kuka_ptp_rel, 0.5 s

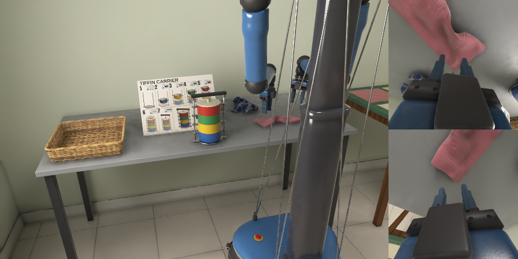R joints 2 0 98 7 -101 -135, 425 -200 95, -5 13 -99, 72 69 5, 40. L joints -34 7 86 0 -93 -107, 411 -11 72, -1 0 -100, -63 78 0, 40. Torso joints 806. Base. Camera -1108 702 715, 89 -17 -42, -21 -98 -4

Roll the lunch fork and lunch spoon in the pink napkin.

R: PTP_REL {A1 -6.12, A2 -0.22, A3 -0.89, A4 -3.62, A5 2.24, A6 -14.34}
L: PTP_REL {A1 2.87, A2 -0.29, A3 0.90, A4 -0.15, A5 -0.33, A6 -23.94}
